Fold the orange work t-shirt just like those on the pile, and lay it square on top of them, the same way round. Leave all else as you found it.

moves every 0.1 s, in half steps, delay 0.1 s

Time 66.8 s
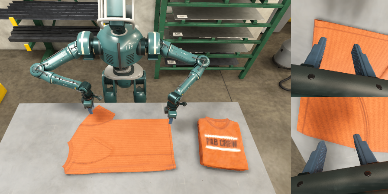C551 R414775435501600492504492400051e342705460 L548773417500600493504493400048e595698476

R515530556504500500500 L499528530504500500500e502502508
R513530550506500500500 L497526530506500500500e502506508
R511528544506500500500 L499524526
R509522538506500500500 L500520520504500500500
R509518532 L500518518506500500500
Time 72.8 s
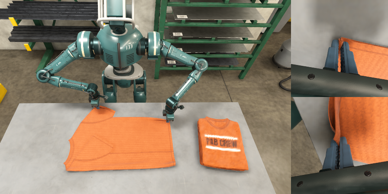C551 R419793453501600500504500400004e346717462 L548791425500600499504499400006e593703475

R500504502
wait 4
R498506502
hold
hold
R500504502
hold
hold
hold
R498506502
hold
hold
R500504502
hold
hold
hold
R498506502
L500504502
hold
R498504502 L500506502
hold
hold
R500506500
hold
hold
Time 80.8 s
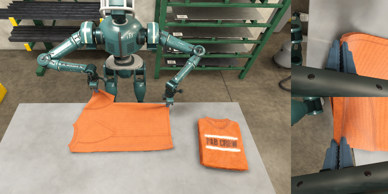C551 R418766471500600500504500400004e344706484 L547777449500600500504500400003e594699503

R501448450 L503482478
R503448444498500500500 L501482476
R503448438 L503484476
R504452436 L503484474
R502456432e519474470 L503486474
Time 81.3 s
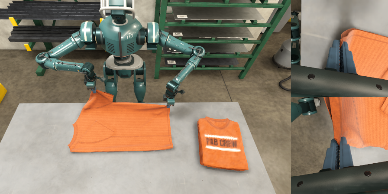C551 R419751456500600500504500400004e346700478 L547772443500600500504500400003e593698500

R502464432 L501488476
R504474432 L501492476
R504484436 L501494478
R502494436 L500500480
R502506436 L502504480
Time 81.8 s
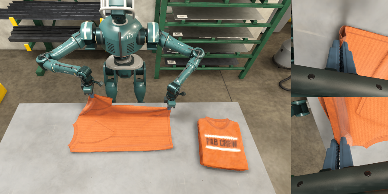C551 R420743439500600501504501400004e352696471 L548769436500600500504500400003e591699496

R504516434 L502506480
R504524432 L500510482
R504530434 L500512482
R502534436 L502516484
R501538438 L500516486
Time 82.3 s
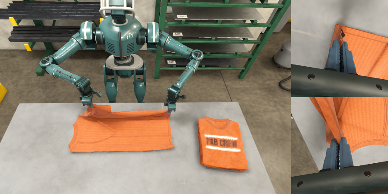C551 R420748421500600501504501400004e359698465 L548771431500600500504500400003e589701493

R501540440 L500516486
R503540446 L500516486
R503542450 L500518488
R503546454498500500500 L502518492
R501550458 L500520492
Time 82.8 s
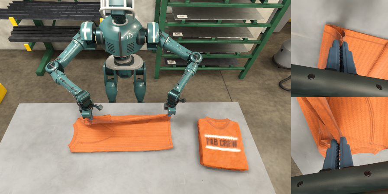C551 R421759406500600501504501400004e368702460 L548776427500600500504500400003e587703490

R501556460e532514487 L500522492
R501562460498500500500 L500524492
R501560464 L500524494
R503554470498500500500 L498522496e494502492
R501540478 L500516496
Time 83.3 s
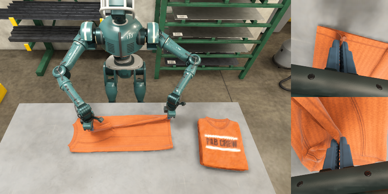C551 R421774396500600501504501400004e378707456 L548782425500600500504500400003e585705488

R500528486 L500508496
R500514492 L500506500
L500502500
hold
hold
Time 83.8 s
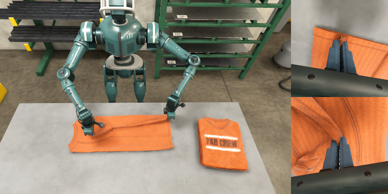C551 R421781393500600500504500400004e382710455 L548784425500600500504500400003e584706487

hold
hold
hold
R500498498
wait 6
R502504498 L500502500
R502506494
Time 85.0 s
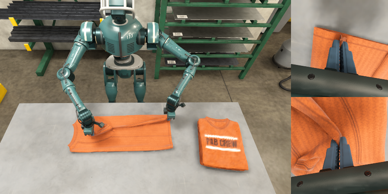C551 R421781393500600500504500400004e383710455 L548784425500600500504500400003e584706487

R502510490 L500506498
R502514488 L500508496500498500500
R502518486498500500500 L500508496
R504518484 L500508496
R502516484 L500508498
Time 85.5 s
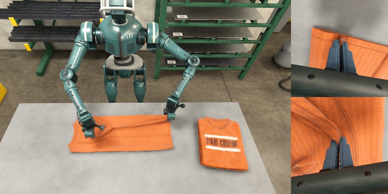C551 R422784390500600500504500400004e387711454 L548786424500600500505500400003e584706487

R502514486 L502508498
R502512490 L502506498
R502508494
R500504496
hold
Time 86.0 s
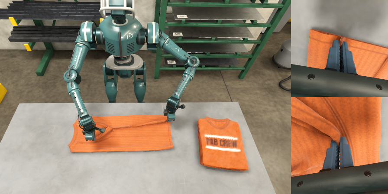C551 R423788387500600500504500400004e392712453 L548787424500600500505500400003e583707486

hold
hold
R502500498498500500510 L500500498500500500510
R502500496498500500523 L500502496500500500524
R502500494498500500500 L500502492
R504498492496500500526 L500500492500500500526
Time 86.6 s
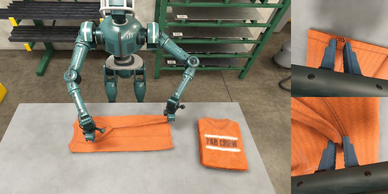C551 R423788386500600499504499400019e393712453 L548787423500600500505500400019e583707486

R506498490496500500500 L498500490
R504500492496500500521 L498500490500500498521
R504500492496500500500 L500500492
L502500496
R502500498498500500500
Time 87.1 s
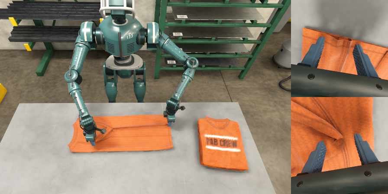C551 R424788384500600495504495400053e394712453 L548788421501600500505500400054e581708484

hold
hold
hold
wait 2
R500486504504500500500 L500496498
R500474510506500500500 L500490498
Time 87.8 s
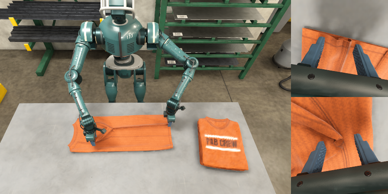C551 R424788384500600495504495400053e394712453 L548788421501600500505500400054e581708484

R502468516506500500500 L500480498
R502470520508500500487 L502474498500502502500
R501482522 L502468496
R501496526502500500473 L502464496
R503506532 L500462496
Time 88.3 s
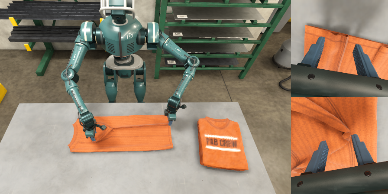C551 R425781389500600500504500400040e389709453 L549781420500600500504500400054e582706484

R505508534500500500478e470502509 L500464496
R507510536 L500468496
R507510534502500500482 L502470498
R507512530 L502478498
R507516524 L500486498
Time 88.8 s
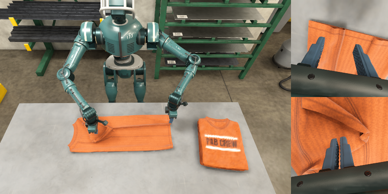C551 R426783398500600500504500400001e382711456 L549772419500600500504500400054e584703485

R508522516
R506526510
R506528508 L500500500
R508524504
R510514500
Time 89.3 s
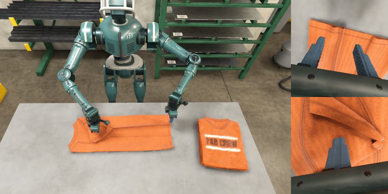C551 R428788401500600500504500400000e381714457 L549771419500600500504500400054e584702485

R512506496
R514502492
R518500490
R518498486
R520498482
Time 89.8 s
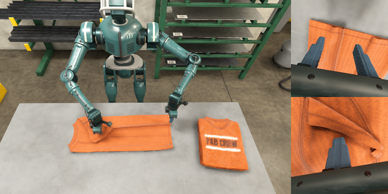C551 R432790400500600501504501400000e385715456 L549771419500600500504500400054e584702485

R523498479
R525498479
R525498477498500500500
R525500477
R525500477
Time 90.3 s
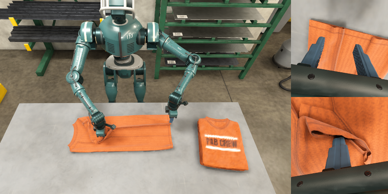C551 R438790394500600500504500400000e395715454 L549771419500600500504500400054e584702485

R525500477
R523498479
R522498481
R520498480
R520500482498500500500
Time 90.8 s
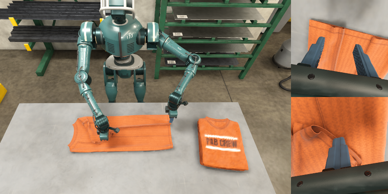C551 R444790390500600501504501400000e409713452 L549771419500600500504500400054e584702485

R518500486
R516498492
R514488496
R512476498
R512462498
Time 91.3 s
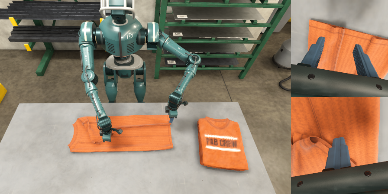C551 R448789387500600500505500400000e420711452 L549771419500600500504500400054e584702485

R510454500
R508458502
R504468500
R502484500
hold
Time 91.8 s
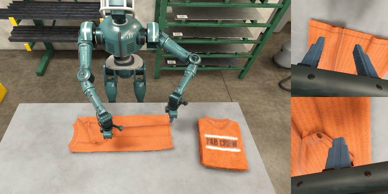C551 R451779386500600500504500400000e415707451 L549771419500600500504500400054e584702485

hold
R500500500
R502500500500502500510 L500500500500502500500
R506496506500510500507 L498500498500510500500
R510494512500518500507 L498500498500518500500
R517490522502522498500e480496498 L494498496500522500500
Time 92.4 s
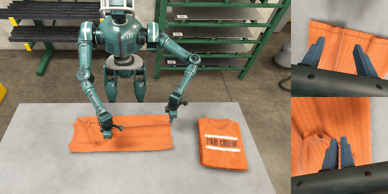C551 R452778387500600500501500400004e414707450 L549771419500600500501500400054e584702485

R527486533502524498510 L492498494500524500500
R535482541500524500500 L490498490500524500500
R541482547500524500505 L488498488500522500500
R547480553502522500500 L484498486500524500500
R549480555502522500505 L482498486500524500497
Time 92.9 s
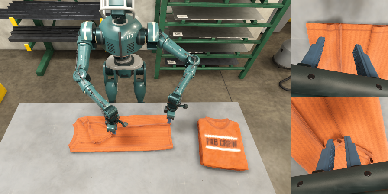C551 R459774396500600499480499402020e408707450 L547770417500600500480500402054e582702482

R551480555502524500500 L482496486500522500500
R551484553502524498505 L480496484498522500500
R551488551502524498500 L480496482498524500500
R547492549500524500500 L478496481500524500500
R547496547500522500500e520502500 L478496481500524500500
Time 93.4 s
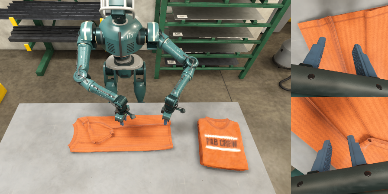C551 R473769410500600500459500409030e409709451 L542770412500600500459500409051e578703478

R547500545502522500505 L478496481500524500500e482494480
R549500545502524500500 L478496481500522500500e482492480
R553502549500524500500 L480496480500522500500
R555502551500524500500 L480498482500524500500
R557502549500522498505 L480496484500524500500
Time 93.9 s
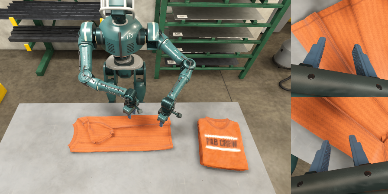C551 R484768421500600500442500419035e416711452 L536768408500600500442500419051e573702472

R557500549500522498500 L480496484498522500500
R555500547500524500500 L482496486498522500500
R551500543500524500500 L484498486500524500500
R545502539500524500505 L488498488500524500497
R539502533500524500500 L488498490500524500500
